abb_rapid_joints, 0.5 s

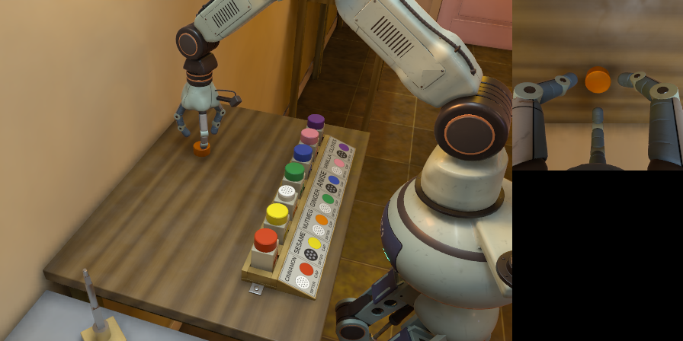R joints 25 41 85 4 47 -73, 509 -244 903, 0 0 -100, 71 71 0, 62, tips 0 -39 147, 33 20 147, -34 20 146. Torso joints 289. Base. Camera 351 750 1570, 1 -79 -61, -100 -5 4
MoveAbsJ [25.0,41.4,84.7,4.2,47.5,-72.7], vmax, fine, tool0;
g_MoveTo 61.7;
Set_thumb [0.0,-38.8,146.7];
Set_index [33.5,19.5,146.5];
Set_middle [-33.6,19.6,146.5];
Set_torso [288.7];
Set_base [0.0,0.0,0.0];

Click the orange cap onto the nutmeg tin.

MoveAbsJ [24.9,44.1,84.8,4.4,44.6,-72.8], vmax, fine, tool0;
g_MoveTo 44.2;
Set_thumb [0.0,-28.9,146.7];
Set_index [25.9,15.0,146.5];
Set_middle [-26.1,15.5,146.4];
Set_base [-0.2,-0.1,0.0];
